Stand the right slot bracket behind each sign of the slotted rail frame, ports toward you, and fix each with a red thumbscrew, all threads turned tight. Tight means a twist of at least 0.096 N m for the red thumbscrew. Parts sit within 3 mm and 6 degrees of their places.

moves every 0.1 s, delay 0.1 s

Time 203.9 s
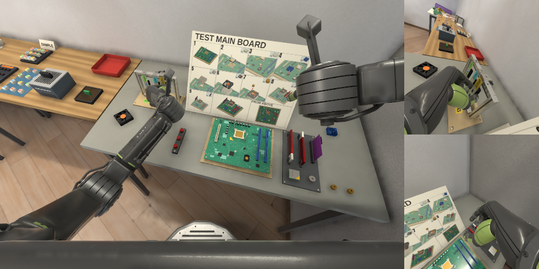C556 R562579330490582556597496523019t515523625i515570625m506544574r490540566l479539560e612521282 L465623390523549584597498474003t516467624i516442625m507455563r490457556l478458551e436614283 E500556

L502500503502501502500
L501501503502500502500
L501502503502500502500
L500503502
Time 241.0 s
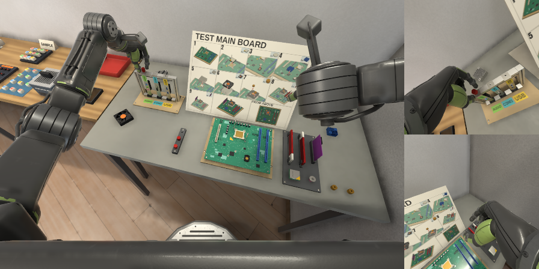C556 R562579330490583556597496523019t515523625i515570625m506544574r490540566l479539560e612521282 L445608401499600501474501403005t510467624i522438626m507455569r490458562l479459556e421579307 E500556

Lt507499499i493502499
Lt503491498i498509498
Lt501485496i501515496
Lt498486496i502515496
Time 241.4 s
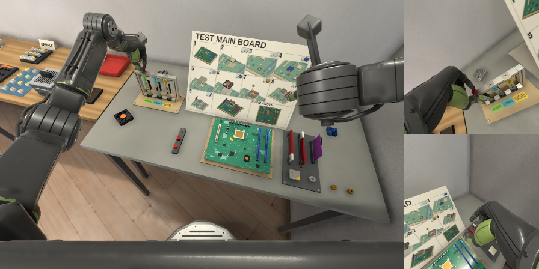C556 R562579330490582556597496523019t515523625i515570625m506544574r490540566l479539560e612521282 L444608401499600501474501403002t516465623i516440625m507455569r490458562l479459556e421579307 E500556

hold
Li503514495
Lt499487496
Lt499486496i504514495
Lt499485496
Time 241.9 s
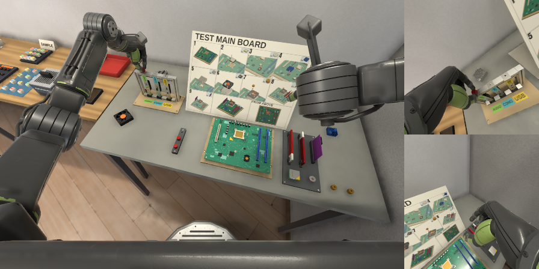C556 R562579330490582556597496523019t515523625i515570625m506544574r490540566l479539560e612521282 L445608401499600501474501403002t515465623i517441625m507455569r490458562l479459556e421579307 E500556

Lt499484496i503515495
hold
Lt502485496i501515495
Lt497498500i503503500
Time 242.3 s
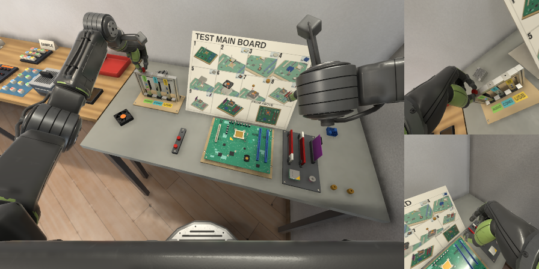C556 R562579330490582556597496523019t515523625i515570625m506544574r490540566l479539560e612521282 L445607401499600501474501403000t509462624i522443626m507455569r490458562l479459556e421579307 E500556

Lt496500500i504500500
Lt495502500i504498500
Lt498503500i502497500
Lt503506500i497495500
